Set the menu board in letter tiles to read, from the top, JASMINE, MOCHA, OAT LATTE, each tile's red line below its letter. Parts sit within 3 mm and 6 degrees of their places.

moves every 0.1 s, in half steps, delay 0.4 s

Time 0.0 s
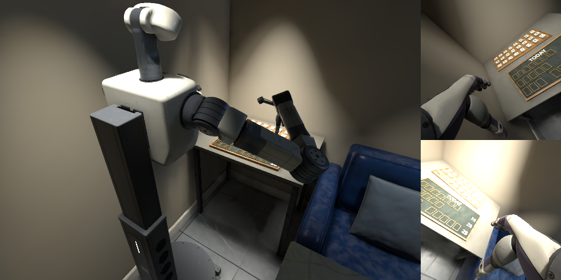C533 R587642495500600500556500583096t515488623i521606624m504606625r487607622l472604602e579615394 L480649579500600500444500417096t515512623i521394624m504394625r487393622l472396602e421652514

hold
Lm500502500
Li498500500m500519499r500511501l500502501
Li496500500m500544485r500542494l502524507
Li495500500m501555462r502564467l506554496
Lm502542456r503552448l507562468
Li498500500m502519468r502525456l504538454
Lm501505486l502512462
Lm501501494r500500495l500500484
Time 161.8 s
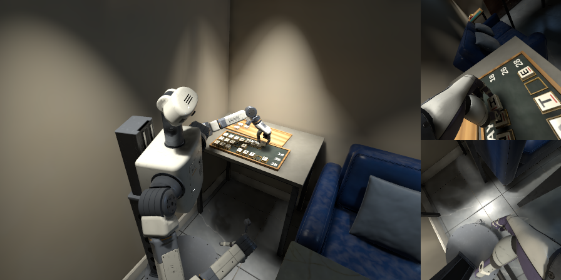C533 R522758413435562544572569507096t515488623i521606624m504606625r487607622l472604602e471714337 L586707565502600499409502540018t515477624i516432625m507456565r490459558l479460552e489682563

L456500515500458500500
L454500516500458500500
L455500513500460500500
L455502513500460500500
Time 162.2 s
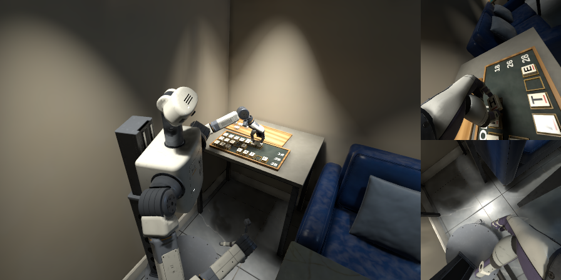C533 R522758413435562544572569507096t515488623i521606624m504606625r487607622l472604602e471714337 L575706568502600500400502509019t515477624i515431625m507456563r490458556l478459551e476689558

L455504513501458501500
L453504515500458503500
L453506515499458501500
L456506515500460500500
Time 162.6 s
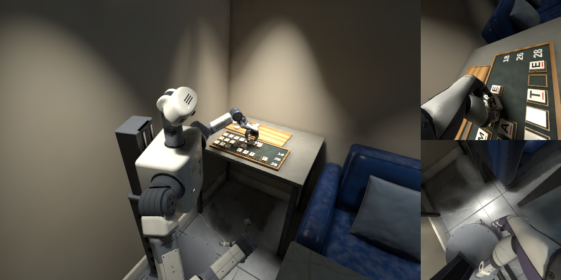C533 R522758413435562544572569507096t515488623i521606624m504606625r487607622l472604602e471714337 L566706571503600500402503480019t515477624i515431625m507455563r490458556l478459551e468693553

L456508515500460500500
L457508514501458501500
L460510511500458500500
L469512508500460500500
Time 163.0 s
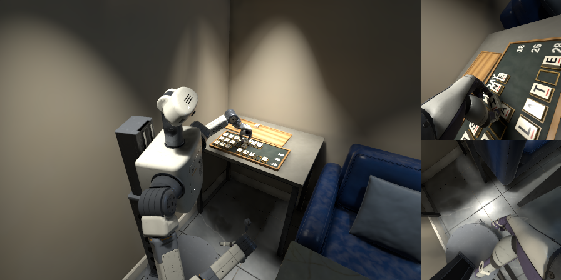C533 R522758413435562544572569507096t515488623i521606624m504606625r487607622l472604602e471714337 L556707574502600501412502452019t515477624i515431625m507455563r490458556l478459551e462697548

L477518508500460500500e496512484
L489522505501466501500
L494524503500474503500
L500516500499486501500
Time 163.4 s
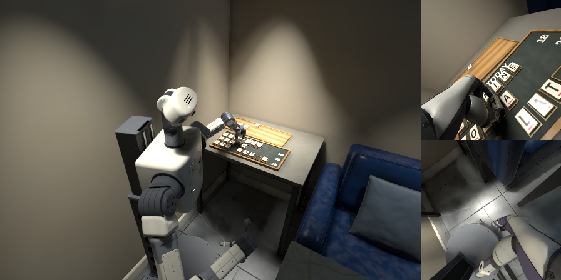C533 R522758413435562544572569507096t515488623i521606624m504606625r487607622l472604602e471714337 L548709577502600501430502429019t515477624i515431625m507455563r490458556l478459551e459701542

hold
hold
L500500500
hold
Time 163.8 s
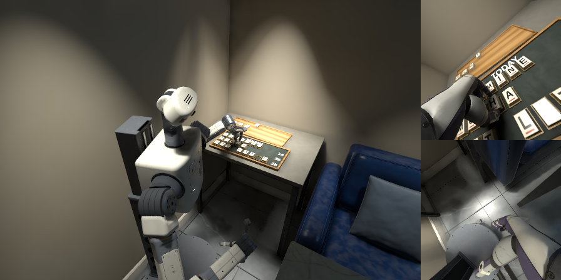C533 R522758413435562544572569507096t515488623i521606624m504606625r487607622l472604602e471714337 L547713577501600502443502418019t515477624i515431625m507455563r490458556l478459551e459702541

hold
L499508499
L499514499501502499500t500490498i501510498r500499500
L499516499t500496499i501503499
L500510500t500501500i500499500r500501500
L500506500t500503500i500497500r500501500
L500500500t500504500i500496500
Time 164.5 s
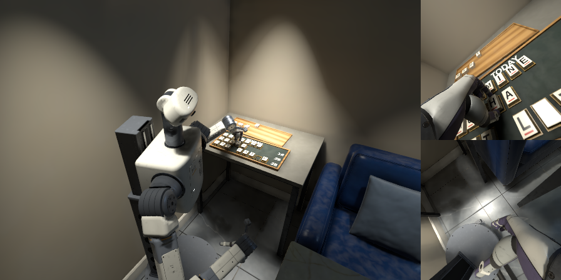C533 R522758413435562544572569507096t515488623i521606624m504606625r487607622l472604602e471714337 L547714577501600501444502417019t515477624i515431625m507455563r490458556l478459551e459703540

L499482499
L500464503500502497500i500497500m500501503r500501502l500501501
L511460517500502494500i500498500m500500506r500502503l500501503
L525468537499502493500i500498500m500502507r500501506l501502506
